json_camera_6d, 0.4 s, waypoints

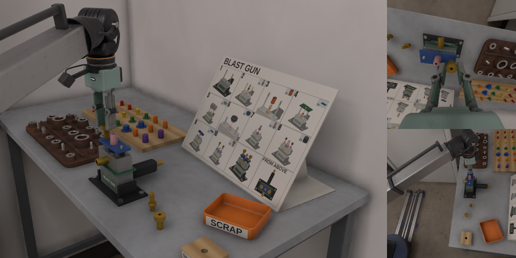R -210 -18 995, -1 93 37, -76 -25 60, 25. Camera 522, 1 -93 -37
{"arm": {"position": [-0.210, -0.018, 0.995], "rotation": [-0.654, 0.277, -0.704, -0.757, -0.250, 0.604], "gripper": 0.025}}

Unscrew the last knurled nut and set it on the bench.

{"arm": {"position": [-0.210, -0.018, 0.995], "rotation": [-0.628, 0.285, -0.724, -0.778, -0.240, 0.580], "gripper": 0.035}}
